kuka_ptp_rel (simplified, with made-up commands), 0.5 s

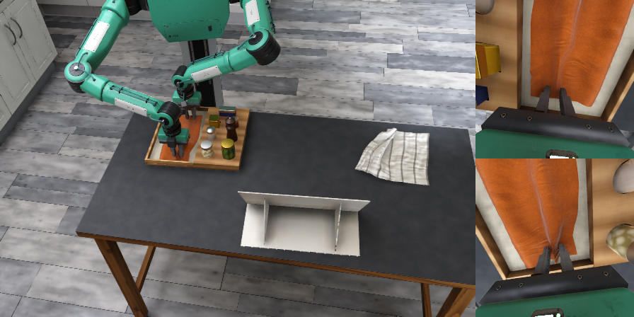R joints 72 28 -94 92 73 -78 -101, 585 -97 28, 1 1 -100, 23 97 1, 19. L joints 88 4 -120 112 75 -64 99, 370 -47 25, 1 1 -100, -22 -97 -1, 20. Torso joints 672. Base. Camera 1866 131 1363, -68 0 -74, 7 100 -6

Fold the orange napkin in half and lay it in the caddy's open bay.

R: PTP_REL {A1 -0.07, A2 -1.11, A3 0.10, A4 -0.94, A5 0.06, A6 -0.15, A7 0.10}
R: GRIP(32.2)
L: PTP_REL {A1 0.18, A2 1.18, A3 -0.32, A4 0.77, A5 -0.56, A6 0.26, A7 -0.22}
L: GRIP(32.7)
